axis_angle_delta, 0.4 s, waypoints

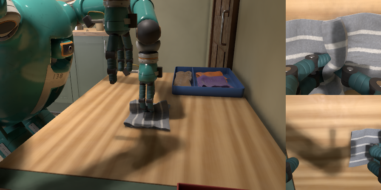R 446 -285 184, 1 0 -100, -1 100 0, 99, tips 0 -59 146, 12 58 147, -12 57 147. L 495 -131 30, 1 0 -100, 7 100 0, 0, tips 0 7 143, 12 -9 145, -12 -7 145. Base. Camera 605 -845 318, -17 93 -32, 98 18 -1

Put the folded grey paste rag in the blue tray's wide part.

right position: 0.0 0.0 0.0; gripper: 9.9; thumb: 0.0 0.0 0.0; index: 0.0 0.0 0.0; middle: 0.0 0.0 0.0
left position: 1.3 1.0 10.9; rotation: -0.27 -0.86 0.44 4.1; thumb: 0.0 -2.5 -1.6; index: 0.0 2.3 -1.2; middle: 0.0 2.1 -1.2
base: 0.0 0.0 0.0
